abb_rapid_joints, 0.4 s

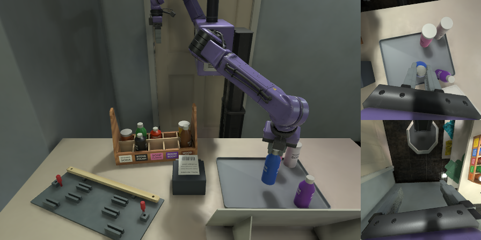R joints 156 25 60 115 -7 -91 86, 344 -47 421, 0 0 -100, -13 99 0, 94. L joints 130 68 -97 70 69 -94 -32, -103 690 188, -17 -39 -90, -92 40 0, 24. Torso joints 823. Base. Camera 206 1292 640, 1 -87 -49, -100 -1 -1
T_ROB_R: MoveAbsJ [155.9,24.9,60.1,114.7,-7.1,-91.4,85.6], vmax, fine, tool0;
T_ROB_R: g_MoveTo 94.0;
T_ROB_L: MoveAbsJ [130.2,68.0,-97.2,69.8,69.0,-94.4,-31.6], vmax, fine, tool0;
T_ROB_L: g_MoveTo 23.7;
Set_torso [822.8];
Set_base [0.0,0.0,0.0];

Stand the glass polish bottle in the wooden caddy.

T_ROB_R: MoveAbsJ [155.9,25.1,60.1,114.9,-7.2,-91.4,85.5], vmax, fine, tool0;
T_ROB_L: MoveAbsJ [128.8,47.0,-89.8,89.3,67.7,-94.4,-20.0], vmax, fine, tool0;
T_ROB_L: g_MoveTo 0.1;
